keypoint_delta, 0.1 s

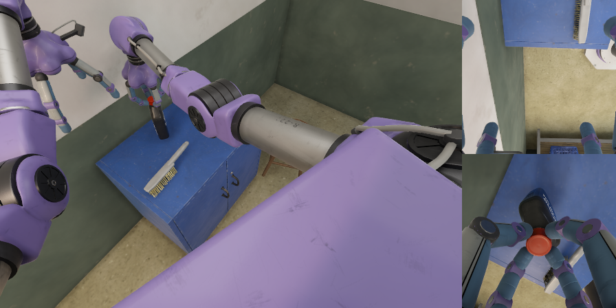R -309 606 682, -7 99 10, 63 12 -77, 30, tips 0 -25 179, 25 0 180, 1 25 179, -25 0 179. L -441 435 494, 0 100 0, 98 0 18, 195, tips 0 110 179, 110 0 179, 0 -110 179, -110 0 179. Camera 839, 0 82 57, 100 0 0

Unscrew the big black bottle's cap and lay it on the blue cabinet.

R500497500509503488490499512t500505497i493501497m501493497r506499497 L500500500
